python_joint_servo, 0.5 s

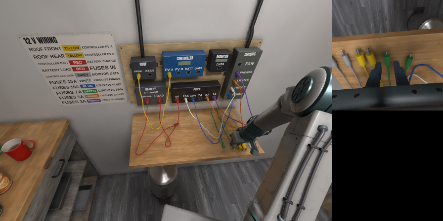R joints 18 34 7 118 17 16 131, 549 -69 898, 25 10 -96, -36 93 0, 26. Torso joints 561. Base. Head 15 43. Camera 4 171 1577, 71 18 -68, 25 -97 0
arm.servo_j([0.311, 0.598, 0.127, 2.056, 0.296, 0.274, 2.285])
arm.gripper.move(0.026)
torso.move(0.561)
base.move(0.000, 0.000, 0.000)
head.move(0.254, 0.751)

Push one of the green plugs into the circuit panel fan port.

arm.servo_j([0.319, 0.651, 0.139, 2.053, 0.306, 0.223, 2.267])
